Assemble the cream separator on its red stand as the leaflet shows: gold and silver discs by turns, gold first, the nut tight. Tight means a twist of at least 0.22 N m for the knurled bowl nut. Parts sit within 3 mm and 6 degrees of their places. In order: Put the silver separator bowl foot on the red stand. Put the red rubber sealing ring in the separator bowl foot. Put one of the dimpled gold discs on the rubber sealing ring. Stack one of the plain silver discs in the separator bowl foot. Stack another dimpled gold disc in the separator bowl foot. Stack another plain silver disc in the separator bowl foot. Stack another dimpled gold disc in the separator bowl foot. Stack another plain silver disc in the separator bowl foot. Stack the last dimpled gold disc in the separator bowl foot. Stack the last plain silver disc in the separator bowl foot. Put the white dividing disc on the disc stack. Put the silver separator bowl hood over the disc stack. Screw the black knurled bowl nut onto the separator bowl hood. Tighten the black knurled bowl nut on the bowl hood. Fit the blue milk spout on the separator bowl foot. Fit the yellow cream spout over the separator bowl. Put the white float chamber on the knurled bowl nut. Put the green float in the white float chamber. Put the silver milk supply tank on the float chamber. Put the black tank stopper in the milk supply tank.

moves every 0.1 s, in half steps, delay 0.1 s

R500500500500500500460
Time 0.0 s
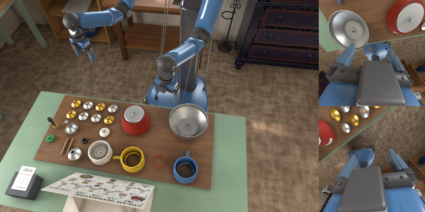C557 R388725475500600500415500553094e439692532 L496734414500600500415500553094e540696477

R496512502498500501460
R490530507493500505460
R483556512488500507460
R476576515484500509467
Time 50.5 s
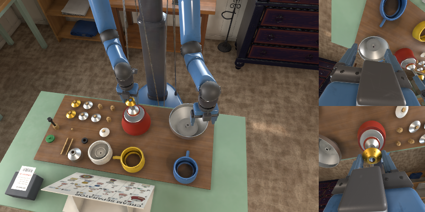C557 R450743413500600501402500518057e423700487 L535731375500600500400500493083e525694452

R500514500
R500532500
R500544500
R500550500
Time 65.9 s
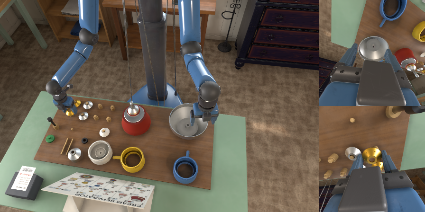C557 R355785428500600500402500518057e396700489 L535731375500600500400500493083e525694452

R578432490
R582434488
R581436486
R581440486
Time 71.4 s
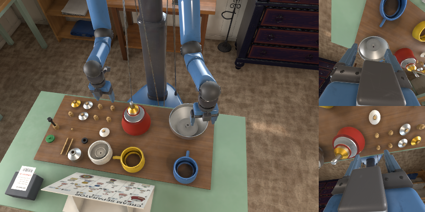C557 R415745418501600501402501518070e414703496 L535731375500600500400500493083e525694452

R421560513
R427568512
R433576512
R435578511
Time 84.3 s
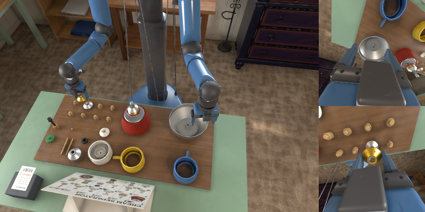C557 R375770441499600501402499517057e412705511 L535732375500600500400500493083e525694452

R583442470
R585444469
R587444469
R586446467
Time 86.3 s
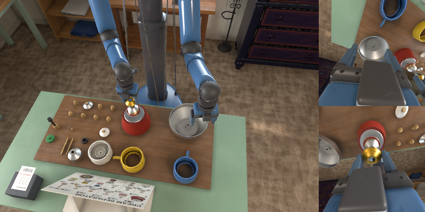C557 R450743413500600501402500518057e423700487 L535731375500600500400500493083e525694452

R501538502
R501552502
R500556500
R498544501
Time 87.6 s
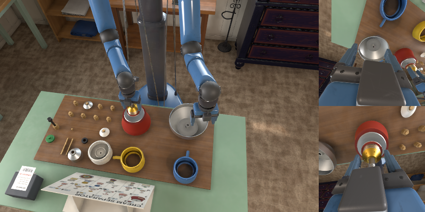C557 R450758413500600501402500518071e423701488 L535731375500600500400500493083e525694452

R501474502
R498450501
R491422504
R478410510
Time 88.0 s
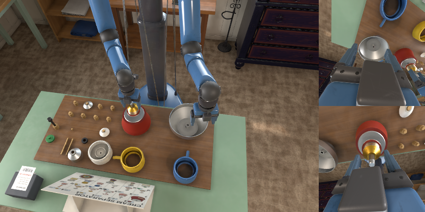C557 R450752414500600500402500517070e423701488 L535732375500600500400500493083e525694452

R448434521
R419470533
R405500542
R401520543
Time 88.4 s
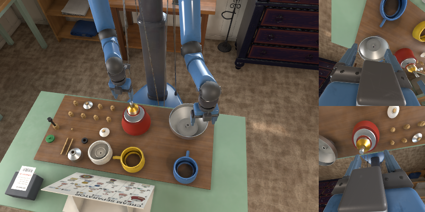C557 R439738418501600500402500518070e419702492 L535732375500600500400500493083e525694452

R402534541
R406542539
R410550539
R412556538
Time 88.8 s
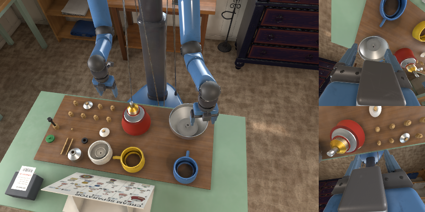C557 R418744427501600500402501517070e414705504 L535731375500600500400500493083e525694452

R416560537
R418564538
R420570537
R421572534
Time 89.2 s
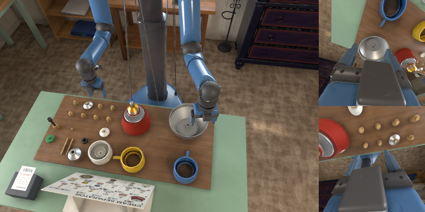C557 R399757435501600501402501518070e413705513 L535731375500600500400500493083e525694452

R425574533
R428578529
R434578524
R443574520
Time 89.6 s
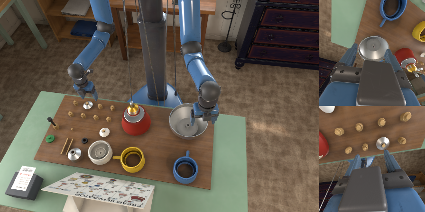C557 R383774442501600501402501518070e414705514 L535731375500600500400500493083e525694452

R463556514
R480532509
R491514504
hold
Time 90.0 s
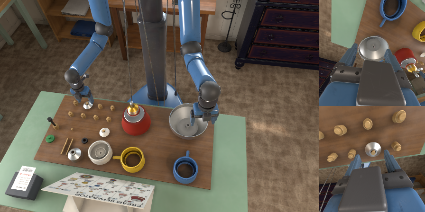C557 R374786445501600501402501518070e412705511 L535731375500600500400500493083e525694452

hold
R500514500
R498528501
R498536501
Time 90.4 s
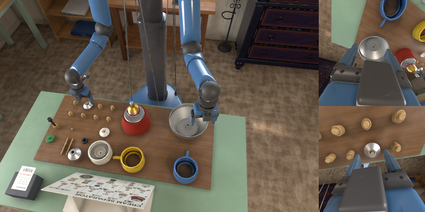C557 R374788445500600501402500518070e412705510 L535731375500600500400500493083e525694452

R499536498
R499526498
R500516500
hold
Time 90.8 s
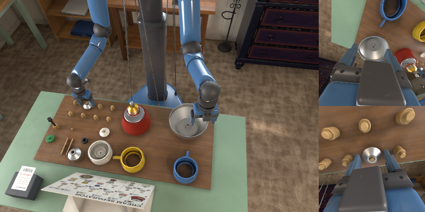C557 R373795445500600501402500517070e410705508 L535731375500600500400500493083e525694452

hold
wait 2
R500500500500500500460
R500500500500500500460
R500500500500500500460
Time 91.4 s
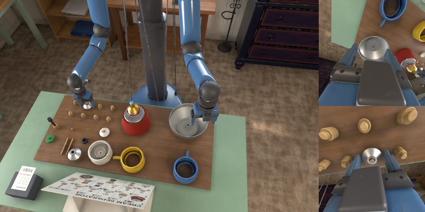C557 R373796445500600501402500518070e410705508 L535731375500600500400500493083e525694452

hold
hold
R501498502500500500460
R500498500500500500490
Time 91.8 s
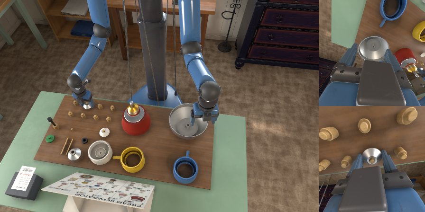C557 R373796445500600501402500518057e410705507 L535731375500600500400500493083e525694452

R500500500500500500490
R500488500500500500490
R500466500
R510444498
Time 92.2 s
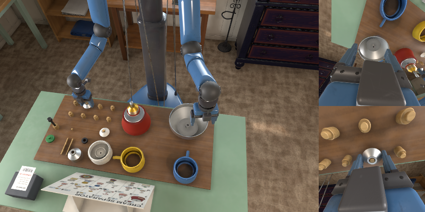C557 R373794444500600501402500518057e410705508 L535732375500600500400500493083e525694452

R526426491
R545420483
R562426477
R570432471
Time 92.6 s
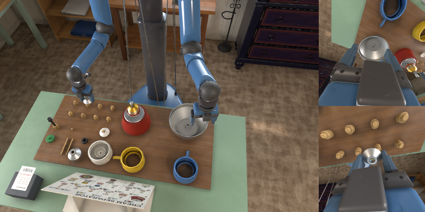C557 R380778442500600500402500518057e413705513 L535731375500600500400500493083e525694452

R572436471
R574436470
R574436470
R574436470
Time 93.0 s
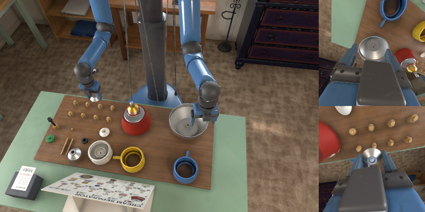C557 R399761435500600501402499517057e413705513 L535731375500600500400500493083e525694452

R576438469
R578440468
R578442468
R581444465
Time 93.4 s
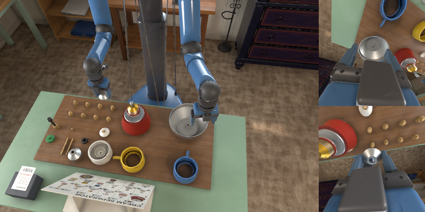C557 R413750429500600501402500518057e413705508 L535731375500600500400500493083e525694452

R584450463
R586464462
R590480461
R591496463
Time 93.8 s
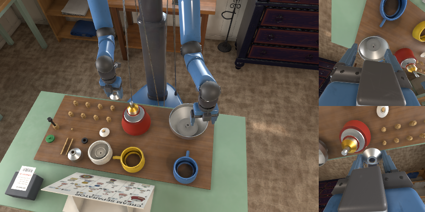C557 R432740421500600501402500518057e416704497 L535731375500600500400500493083e525694452

R585510465
R567514473
R542512482
R520508491
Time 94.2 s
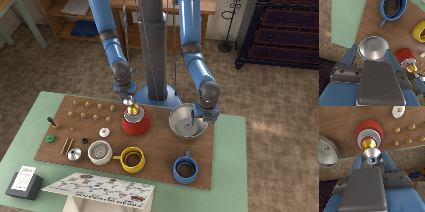C557 R449742414500600501402499518057e422701488 L535732375500600500400500493083e525694452

R505504498
R500500500
hold
hold
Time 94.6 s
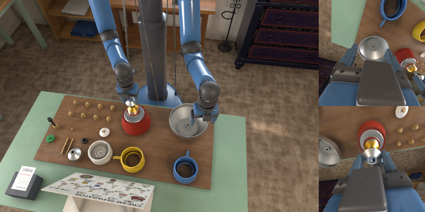C557 R450743413500600501402500518057e423700486 L535731375500600500400500493083e525694452

R500518500
R500536500
R498548501
R498552501
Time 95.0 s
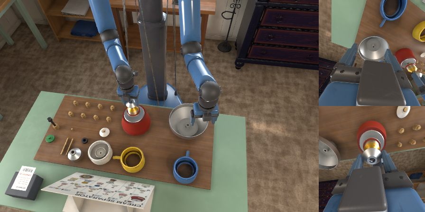C557 R450748413500600501402500518057e423701487 L535732375500600500400500493083e525694452

R500542500
R500526500
R500512500
hold
